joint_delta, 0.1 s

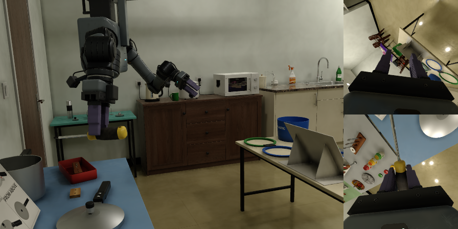R joints 15 51 58 60 19 -100 -78, 207 -904 347, -4 -25 -97, 16 95 -26, 31. L joints 31 28 -61 127 -3 -80 105, 471 -5 348, 76 -26 -60, -21 77 -60, 48. Torso joints 576. Base. Camera 443 -1648 513, -6 98 -17, 100 6 -4

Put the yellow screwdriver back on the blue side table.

R500503499501499496501469 L492493509503509494480500 T474 B500500500
